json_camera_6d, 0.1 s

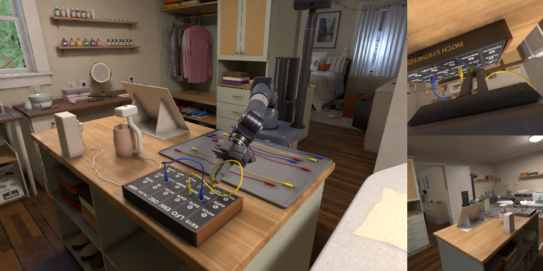R 35 129 754, -54 76 -36, 73 22 -65, 11. Base. Camera 470, -1 -94 -34
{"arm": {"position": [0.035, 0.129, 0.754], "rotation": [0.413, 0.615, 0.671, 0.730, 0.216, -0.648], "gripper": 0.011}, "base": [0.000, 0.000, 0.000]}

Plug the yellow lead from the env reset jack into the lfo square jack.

{"arm": {"position": [0.032, 0.130, 0.754], "rotation": [0.415, 0.615, 0.670, 0.729, 0.216, -0.649], "gripper": 0.000}, "base": [0.000, 0.000, 0.000]}
